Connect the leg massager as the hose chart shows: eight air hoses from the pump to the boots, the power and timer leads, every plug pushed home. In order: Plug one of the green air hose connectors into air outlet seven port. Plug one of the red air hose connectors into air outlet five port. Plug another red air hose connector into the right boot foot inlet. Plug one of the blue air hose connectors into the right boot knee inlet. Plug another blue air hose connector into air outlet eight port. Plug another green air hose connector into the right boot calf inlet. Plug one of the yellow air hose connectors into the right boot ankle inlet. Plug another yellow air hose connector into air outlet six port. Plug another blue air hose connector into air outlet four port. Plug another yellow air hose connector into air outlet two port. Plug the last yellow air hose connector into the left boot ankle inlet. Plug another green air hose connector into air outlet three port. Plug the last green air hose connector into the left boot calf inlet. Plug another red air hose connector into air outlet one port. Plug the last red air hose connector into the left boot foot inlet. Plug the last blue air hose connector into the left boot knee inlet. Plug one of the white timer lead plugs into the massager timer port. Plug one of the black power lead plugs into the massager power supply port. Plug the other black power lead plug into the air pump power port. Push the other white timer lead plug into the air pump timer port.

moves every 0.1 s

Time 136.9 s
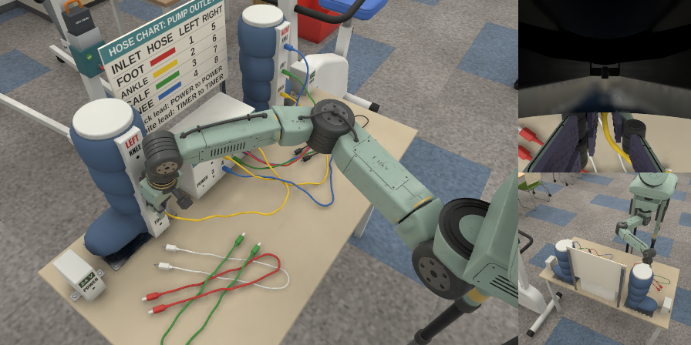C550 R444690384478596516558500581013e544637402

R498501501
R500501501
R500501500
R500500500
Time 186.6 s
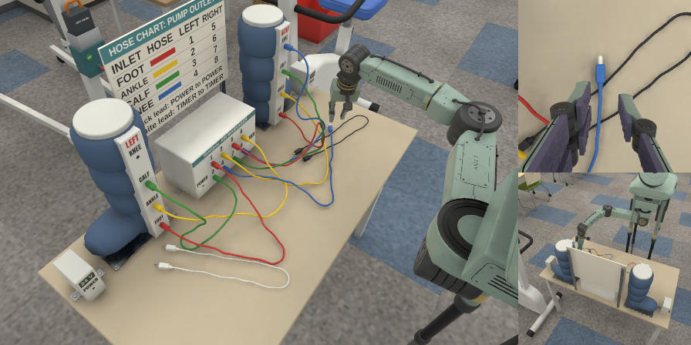C550 R573706494500598520600500499027e633647414

R496508502
R498503500
hold
hold
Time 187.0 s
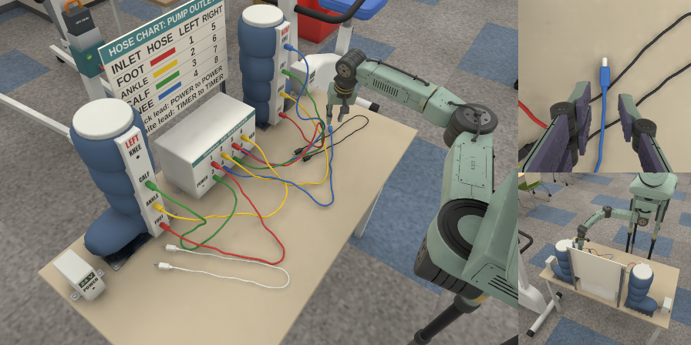C550 R572708494500598521600500499027e632648414

hold
R501501504500500500497
R501504507
R501510507501500500500
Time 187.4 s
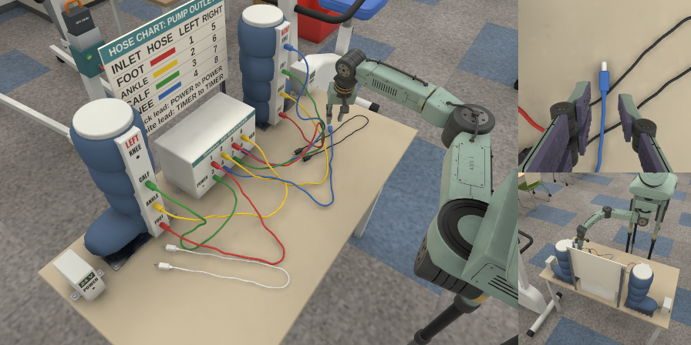C550 R572709496500598521600500499027e631649415

R501515505
R501521503
R500525501e499509501
R500523500e500509501
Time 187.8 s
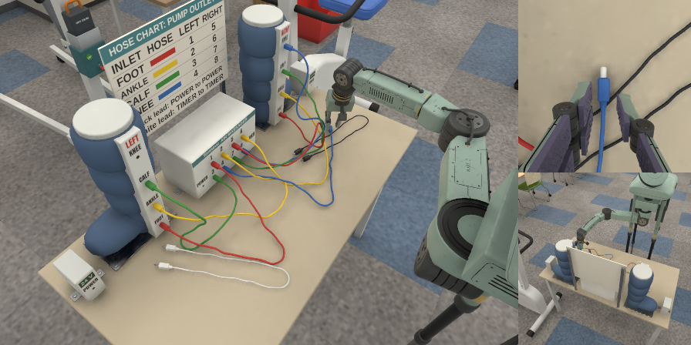C550 R572718497500598521600500499024e631653415

R501519500e501510500
R501512500e501507500
R500507500e500503500
hold
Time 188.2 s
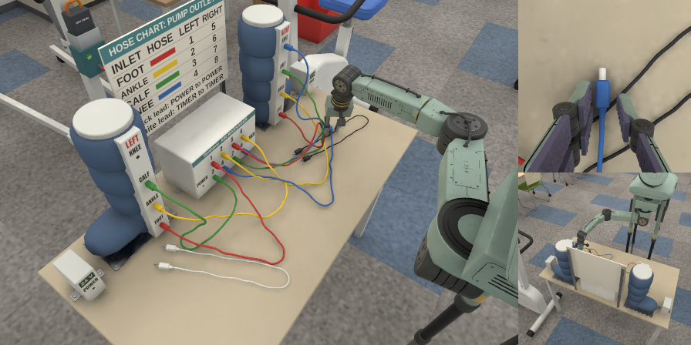C550 R572723497500598522600500499024e631656415

hold
hold
R500500500500500500482
hold
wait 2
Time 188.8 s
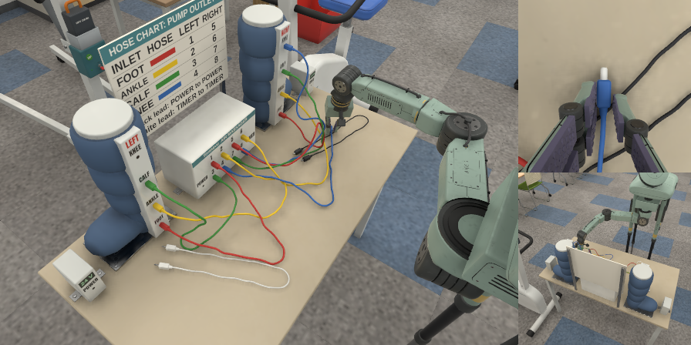C550 R572723497500598522600500499014e631656415

hold
hold
hold
hold
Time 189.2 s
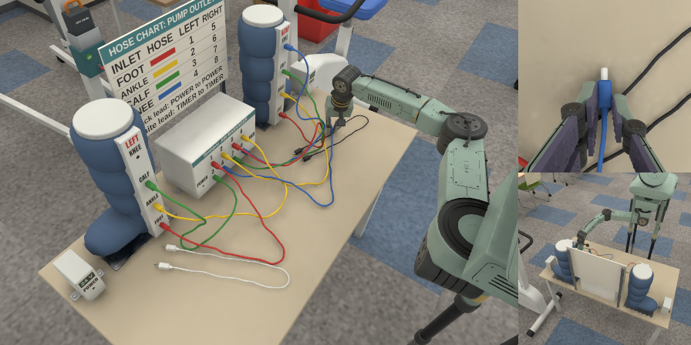C550 R572723497500598522600500499013e631656415

R501498500
R501495499
R503486498
R505472496
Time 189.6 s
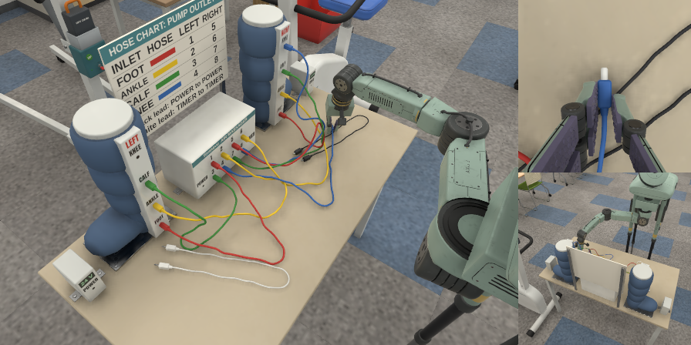C550 R573720497500598522600500499013e632655415

R509456494e510478495
R511443492e510468493
R510438489e511468491
R505436485499499500500e509468490
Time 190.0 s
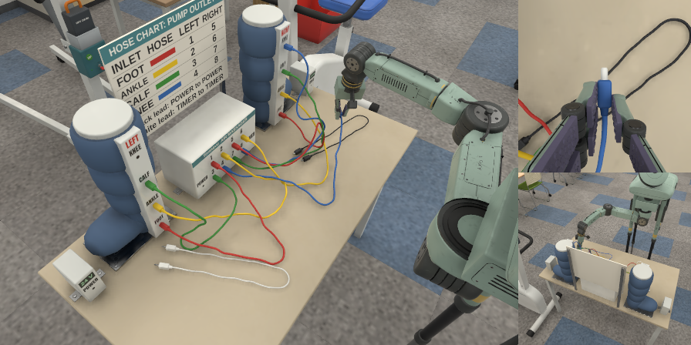C550 R577698493500597522600500499013e636643412

R494446478499497500500e505472492
R480459470500494500500e503477493
R467470463500492500500e499482496
R459480459500490500500e495487499
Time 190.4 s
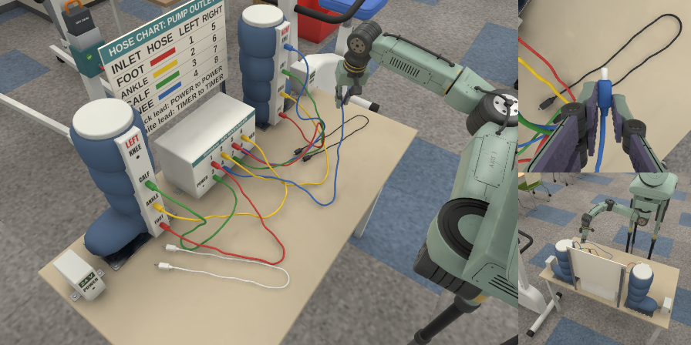C550 R570680481498597523600500507013e638633408

R454485457500490500500e490489502
R452486456500489500500e487490503
R452485456500489500500e483491505
R453486456499489500500e481490505
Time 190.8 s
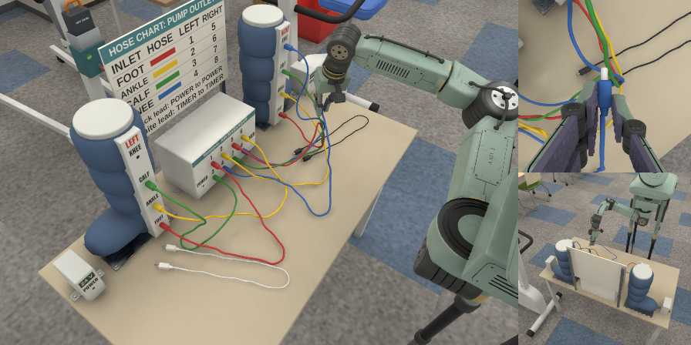C550 R551673463495597523598500522013e633628409

R452486455500490501500e478488505
R453487456500490501500e475488505
R453486456500489501500e471490506
R452486456500489500500e467490506
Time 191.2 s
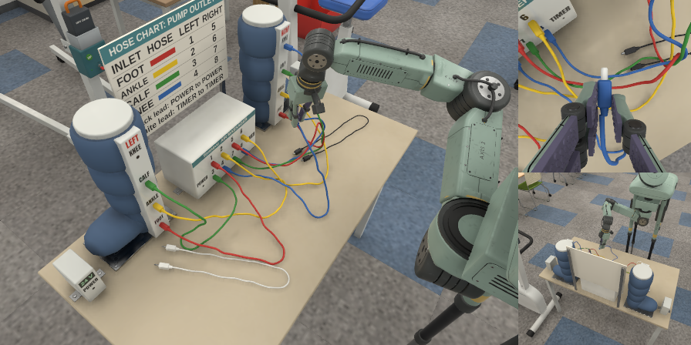C550 R530667444491597522593500537013e623623412

R453486456500490500500e464494507
R453486456500490500500e459504510
R452486456500489501500e457502507
R453487456500489501500e456495502
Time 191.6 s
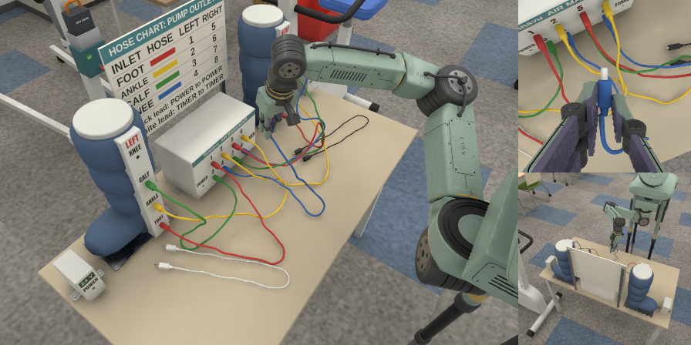C550 R510661426488597521586500551013e605622415

R454486457500490501500e456490497
R453485456500490501500e454489494
R453486456500489501500e453490491
R453486456501489501500e452490488
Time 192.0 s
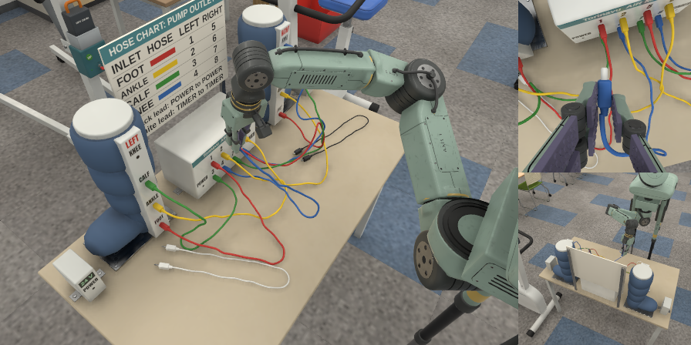C550 R490655407484597519578500563013e586618413

R452485455501489501500e447500488
R452485455500489501500e445506487
R453487458500490501500e449502482
R455488461501491501500e454496476
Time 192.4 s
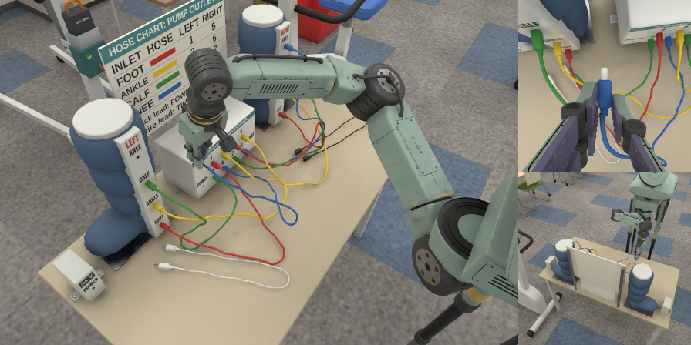C550 R470649389481597517567500574013e563618406

R455488469501491502500e457496474
R456491483500493501500e462499475
R464495496500496501500e472500480
R476497502
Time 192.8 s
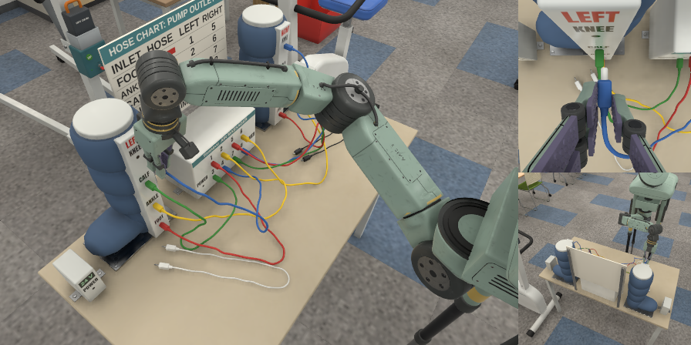C550 R452646380479597515559500581013e546617395

R489498504
hold
hold
hold
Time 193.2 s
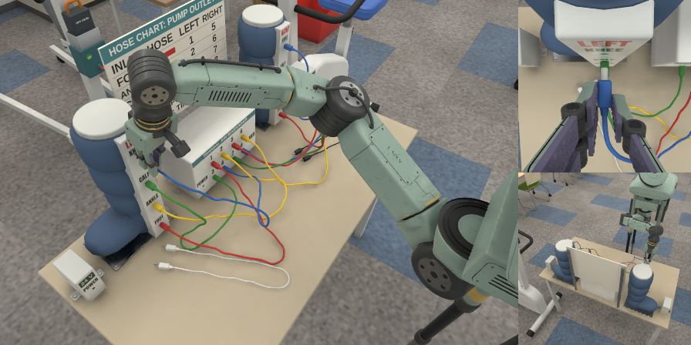C550 R449645381478596516559500581013e545617394

hold
hold
hold
R499500501
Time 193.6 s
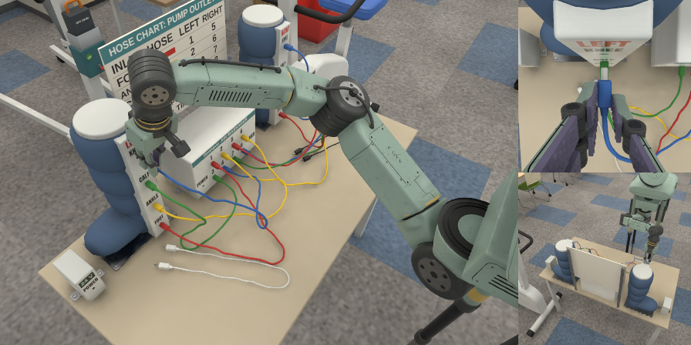C550 R449645381478596516559500581013e545617394

R498500501
R496501503
R493500505
R491500506
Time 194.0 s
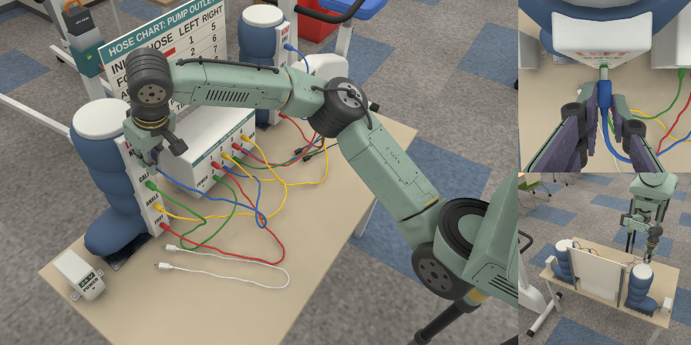C550 R448645382478596516559500581013e543617393

R490500507501500501500
R490500507
R490500507
R492500506
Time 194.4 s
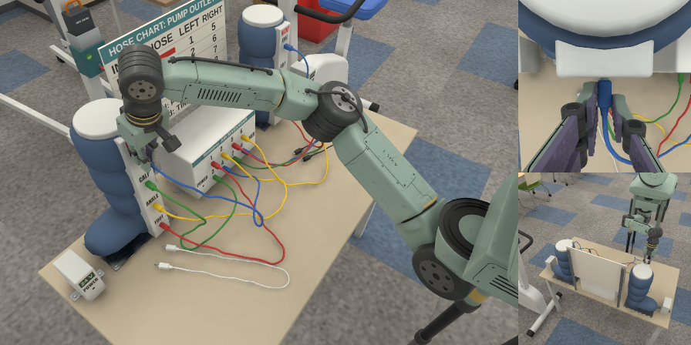C550 R445645384479597516559500581013e540618391

hold
R495501504
R496501503
R497501502
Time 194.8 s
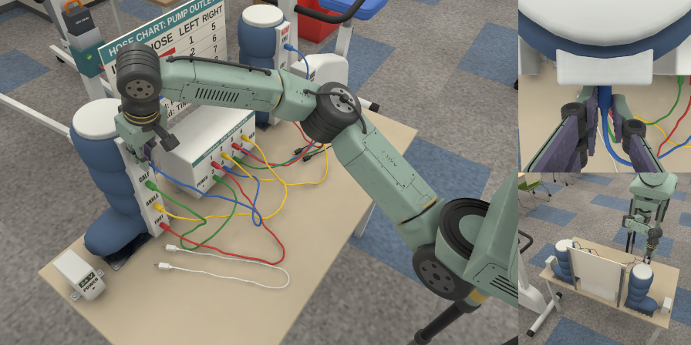C550 R444645385479596516559500581013e540618391

R499501501
R500501500
R501501500
hold
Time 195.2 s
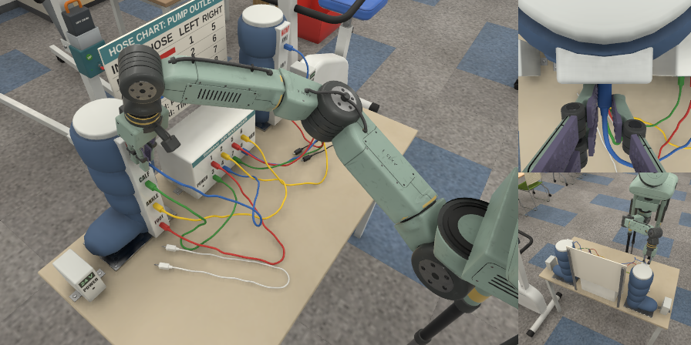C550 R444645385477596516559500581013e541618392

R501500500
hold
hold
R501500500499500499514
hold
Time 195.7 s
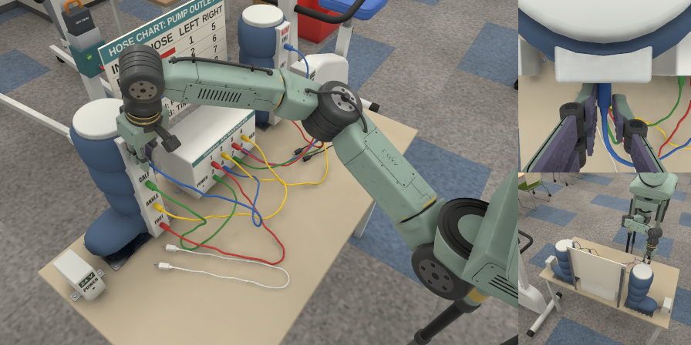C550 R445645385478596516559500581018e541618392

R500500499500500500500
R500500499
hold
hold
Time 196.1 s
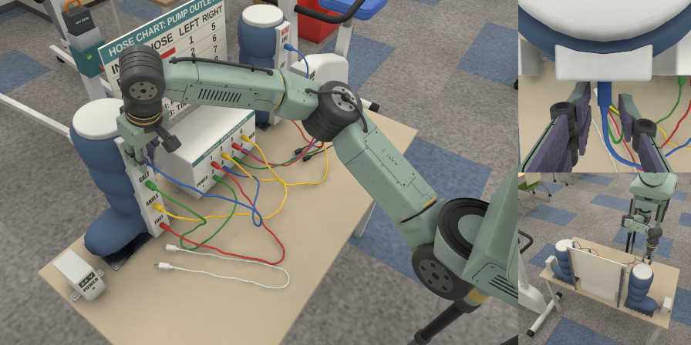C550 R445645384478596516559500581027e541618392

R501498499
R503495498
R508487495e505490499
R515477490e508484498
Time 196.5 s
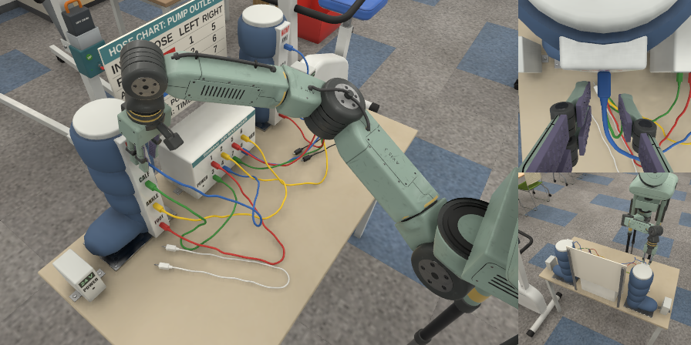C550 R447641383478596516559500581027e542617392

R522476484e513485501
R530482479e518488507
R536493475e523492513
R542501470499500499500e525494515
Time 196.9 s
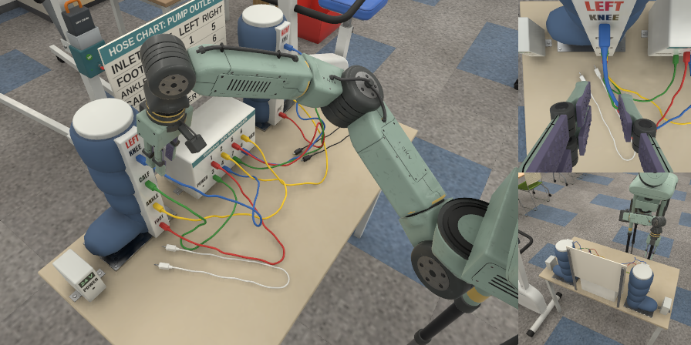C550 R460635373477596516559500581027e550611395

R546506467e525496514
R547507467499500498500e523497512
R543507470e519498510
R534506476e513499507
